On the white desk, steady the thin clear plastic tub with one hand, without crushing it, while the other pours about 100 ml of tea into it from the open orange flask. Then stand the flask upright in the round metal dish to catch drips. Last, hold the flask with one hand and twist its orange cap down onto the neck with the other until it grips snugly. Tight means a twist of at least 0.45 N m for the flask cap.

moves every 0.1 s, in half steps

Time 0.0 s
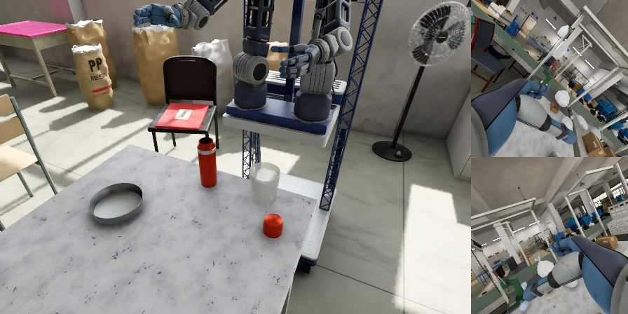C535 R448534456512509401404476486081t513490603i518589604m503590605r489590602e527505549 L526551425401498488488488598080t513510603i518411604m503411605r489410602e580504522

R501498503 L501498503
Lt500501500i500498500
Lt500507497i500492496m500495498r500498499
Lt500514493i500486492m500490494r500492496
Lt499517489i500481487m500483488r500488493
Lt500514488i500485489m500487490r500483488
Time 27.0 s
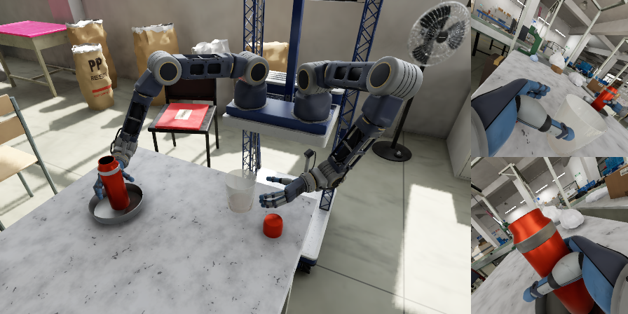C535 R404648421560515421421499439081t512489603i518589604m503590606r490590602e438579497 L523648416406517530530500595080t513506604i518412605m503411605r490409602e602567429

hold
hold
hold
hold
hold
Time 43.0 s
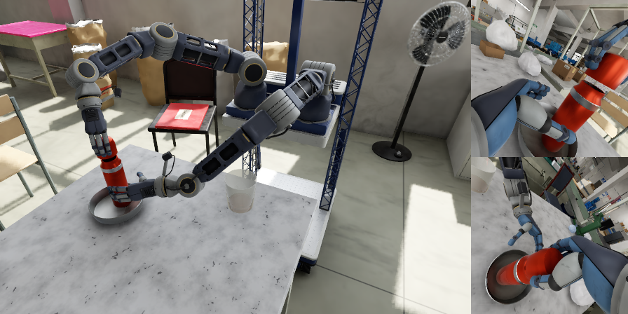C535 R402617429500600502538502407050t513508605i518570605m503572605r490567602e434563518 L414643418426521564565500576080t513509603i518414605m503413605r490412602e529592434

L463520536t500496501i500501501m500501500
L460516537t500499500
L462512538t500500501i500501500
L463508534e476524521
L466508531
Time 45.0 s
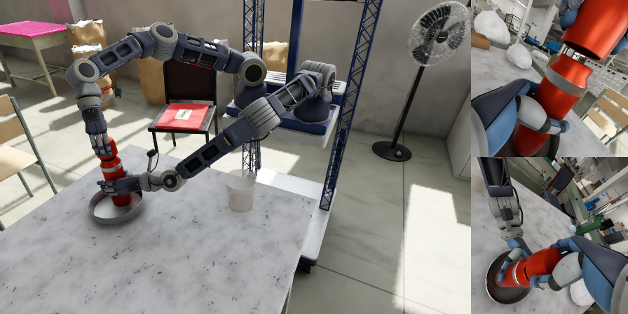C535 R402617429500600502538502407050t513508605i518570605m503572605r490567602e435563518 L399649431426521564565500576060t513494604i517416606m504427605r490424602e518601442

Lt500501500m500505500r500504500
Lm500505500r500504500
Lt500499500m500499500r500500499
Lt501483499i500506501m500503499r500499500
Lt502468495i500515503m500507499
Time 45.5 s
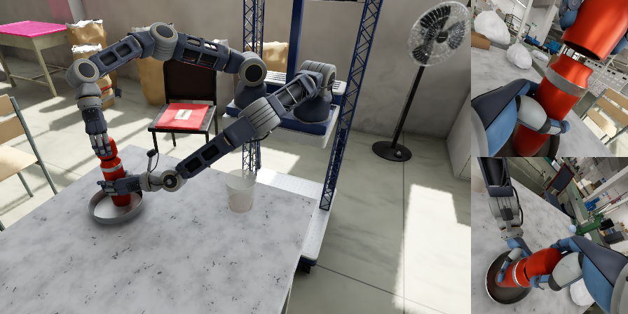C535 R402617429500600502538502407050t513508605i518570605m503572605r490567602e435563518 L399649431426521564565500576057t513493604i517417606m504430605r490427602e518601442

Lt503459489i500521502m500512498
Lt503461489
Rt502540488m502486497 Lt503461488m500514497r500502500
Lm500515497
Lr500506500
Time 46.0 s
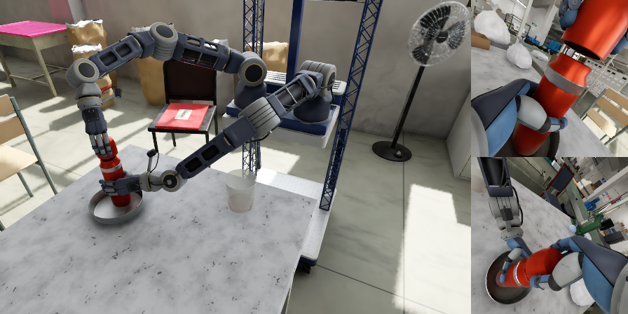C535 R402617429500600502538502407050t513508605i518570605m504572605r490567602e435563518 L399649431426521564565500576049t513489604i517424607m504430605r490426602e518601442

R501498503
R501502503
R501506504
R499510504
R499512504
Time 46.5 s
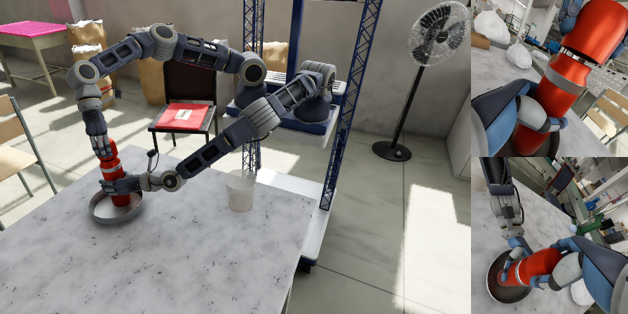C535 R402619430500600502538502407050t513508605i518570605m504572605r490567602e434563519 L399649431426521564565500576049t513489604i517424607m503430605r490427602e518601442

R501510503
R502508501
R502508501
R502506501
R501506503501500498500
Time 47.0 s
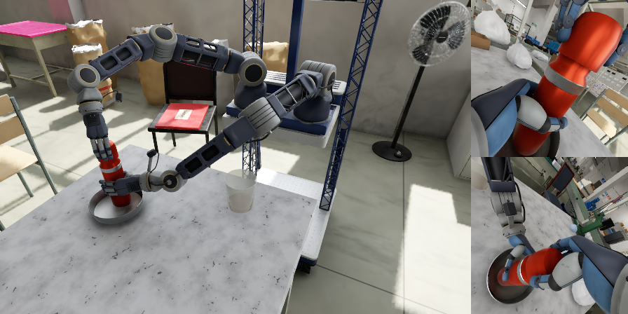C535 R402621430500600502538502407050t513508605i518569605m504572605r490566602e434564519 L399649431426521564565500576049t513489604i517423607m503430605r490427602e518601442

Lt502463489m500516496
hold
hold
R501502498
R501498496
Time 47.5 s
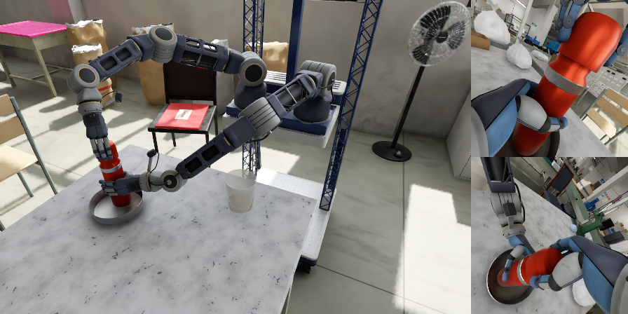C535 R402621429501600501538501407050t513508604i518569605m504571605r490566602e434565518 L399649431426521564565500576049t513489604i517423607m503430605r490427602e518601442

R504498499
R508494501
R507494504
R506496506
R504498508
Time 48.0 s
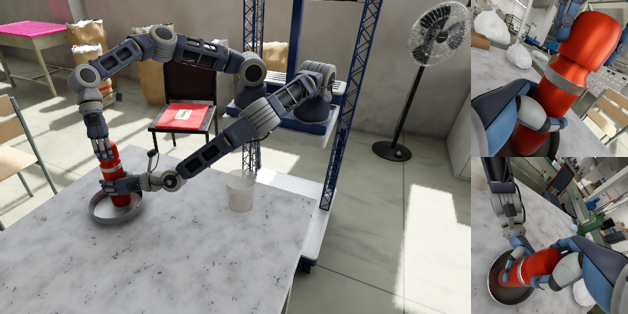C535 R403621430501600502538502407050t512508604i518569605m504572605r490567602e434564519 L399649431426521564565500576049t513489604i517424607m503430605r490427602e518601442

R499498508
R496498505
R495498503
R496498501
R499498497t505540488i498476495
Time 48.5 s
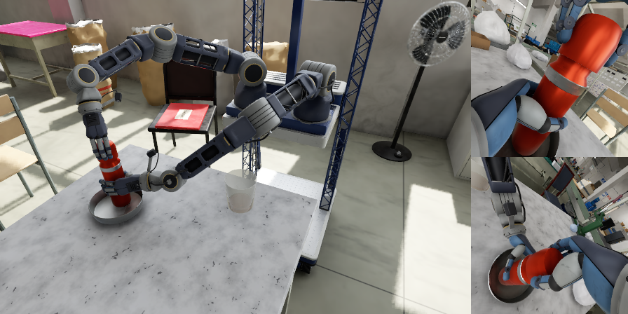C535 R401621430501600502538501408050t512508604i518569605m504572605r490567602e434565519 L399649431426521564565500576049t513489604i517424607m503430605r490427602e518601443

R501498496
R504498495
R506498500e497504503 Lt501463489i500513501
R507500504
R504502506
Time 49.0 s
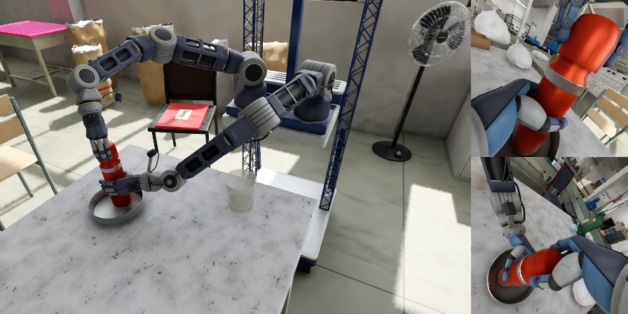C535 R402621430501600502538502407050t514508605i517569605m504572605r490566602e433565519 L399649431426521564565500576049t512489604i517424607m503430605r489427602e518601443

R503502503
R501500503
hold
hold
R501500503
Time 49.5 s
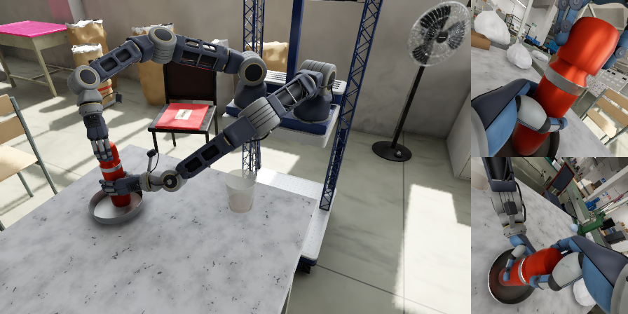C535 R402622430501600502538502407050t514508605i517570605m504572605r490566602e433566519 L399649431426521564565500576049t512489604i517424607m503430605r489427602e518601443

R502502501
R502504501500506500500
R502506501500514500500t501540488r501494499
R503504503500528500500
R503502503499542502500
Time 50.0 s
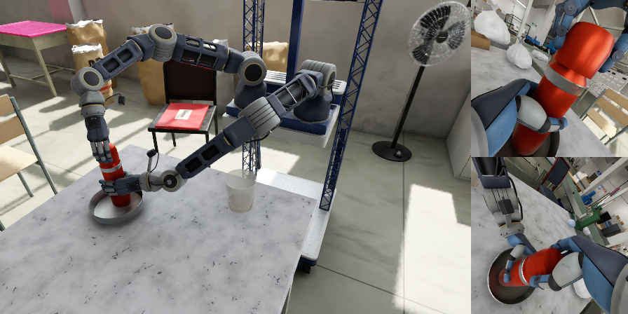C535 R402623429501600502527501404050t513508604i517569605m504572605r490566602e433563521 L399649431426521564565500576049t512489604i517424607m503430605r489427602e518601443

R502502501499552502500
R502502501500554500500
R502502501502554501500
R501502503502554501500
R501502503500554500500
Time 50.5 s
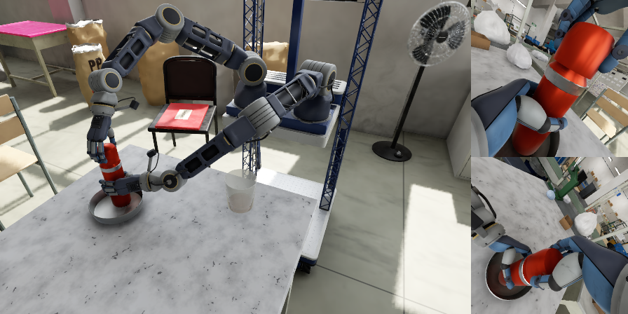C535 R402623429501600502478502402050t513508604i517569605m504572605r490567602e442547520 L399649431426521564565500576049t512489604i517424607m503430605r489427603e518601443

R501502503500554500500
R502502501500556500500
R501504503502556501500
R501502503502554501500
R503502503502554501500
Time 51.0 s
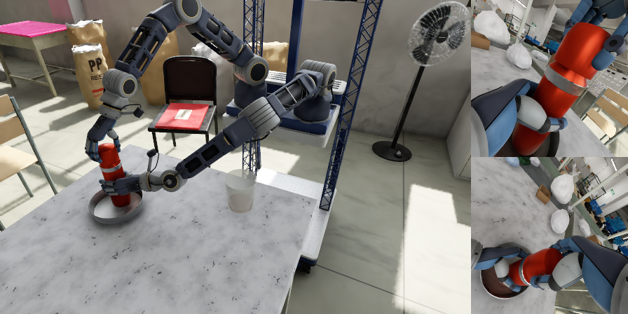C535 R402623429502600501433502426050t513508604i517569605m504572605r490567602e460534504 L399649431426521564565500576049t512489604i517424607m503430605r489427603e518601443

R501502503500556500500
R501502503502556501500
R501502504502554501500
R501502503501554503500
R501502503501556503500e545524443
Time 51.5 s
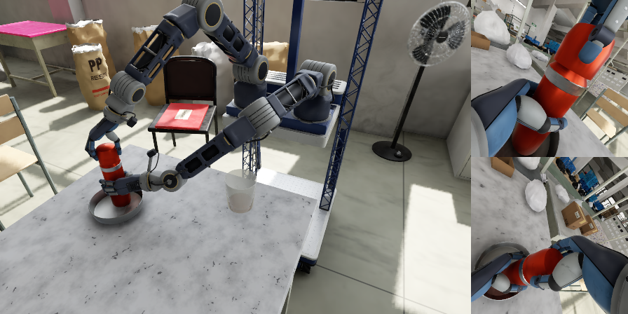C535 R401623428502600500405502468050t513508604i517569605m504572605r490567602e477534485 L399649432426521564565500576049t512489604i517424607m503430605r489427603e518601443

R501502503502556501500
R501502504502554501500
R503502503501554503500
R501502503501556503500
R501502503502556501500 Lt502463489i499512501m501516497
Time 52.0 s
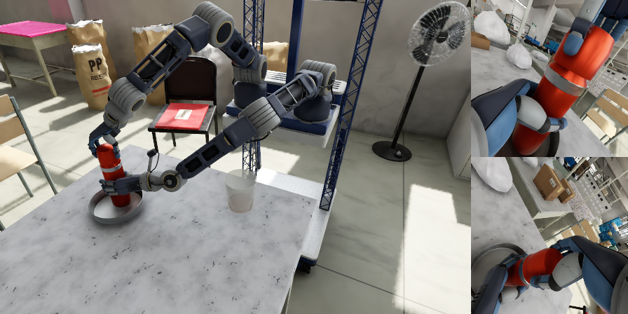C535 R401624428501600499403501524050t513508604i517569605m504572605r490567602e484545472 L399649431426521564565500576049t512489604i517424607m503430605r490427603e518601442

R501502503502554501500
R503502503502554501500
R503502505502554501500
R501502504502552501500
R501502504502542501500
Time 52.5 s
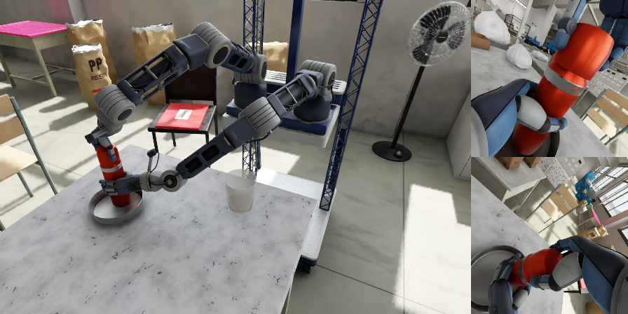C535 R401624428501600499423501564050t513508604i517569605m504572605r490567602e481555467 L399649431426521564565500576049t512489604i517423607m504430606r490427603e518601442

R503502503500528500500
R503502503502516501500
R503502503502506501500
hold
hold
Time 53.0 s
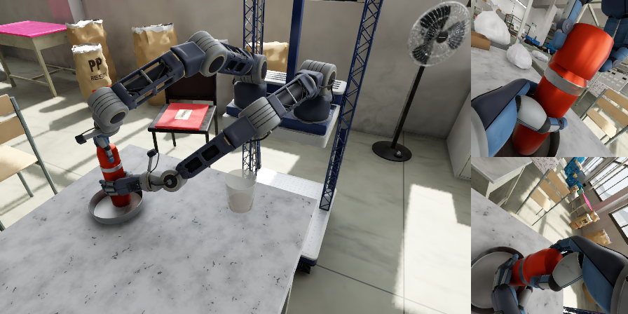C535 R401624428500600499433501574050t513508604i517569605m504572605r490567602e478560466 L399649431426521564565500576049t512489604i517423607m504430606r490427603e518601442

Rt502531493i500482497m500490498r500495499
Rt500511500i500494500m500496500r500498500
Rt500499500i500501500m500501500r500501500
Rt500497500i499503500m500503500r500504500
Rt500496499i499505500m500505500r500506500
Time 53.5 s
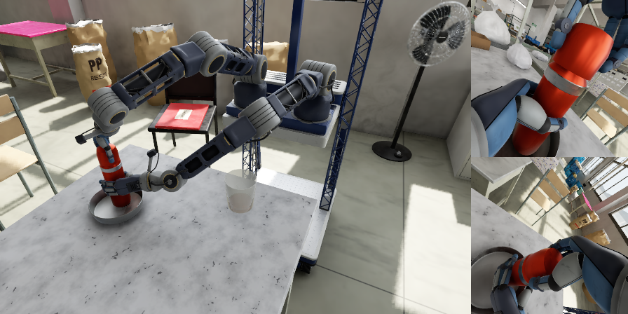C535 R401624429500600499433501574055t513505604i518571605m504573605r490568602e478560466 L399649431426521564565500576049t512489604i517423607m504430606r490427603e518601442

Rt499488499i499513500m500513500r500513500
Ri500512499m500508500
Rt500495500i500505500m500503500
R502496501500498500500t500502501i501499500
R501496503500490500500m499498500
